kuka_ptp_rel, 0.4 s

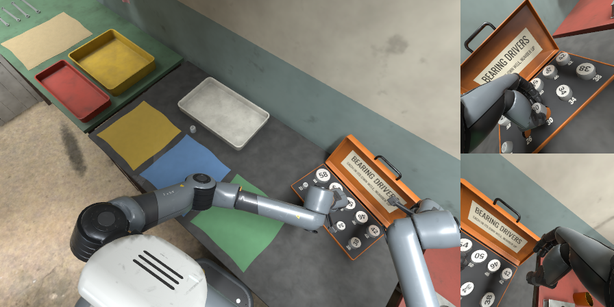R joints 20 81 -17 118 51 -77 62, 573 -395 233, 0 0 -100, 92 -39 1, 43, tips 16 17 123, 26 76 125, 6 76 124, -13 40 67. L joints 56 -1 -67 67 24 -61 48, 567 -227 47, 0 0 -100, -84 55 0, 22, tips 17 -27 123, 25 -64 124, 6 -67 124, -14 -43 56. Torso joints 659. Base. Camera 133 -75 977, 40 26 -88, 54 -84 0

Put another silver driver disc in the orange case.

R: PTP_REL {A1 -0.05, A2 0.02, A3 0.04, A4 0.01, A5 0.02, A6 0.03, A7 -0.01}
R: GRIP(43.7)
L: PTP_REL {A1 -0.29, A2 -0.26, A3 -0.23, A4 0.25, A5 -0.50, A6 -0.24, A7 0.44}
L: GRIP(6.3)
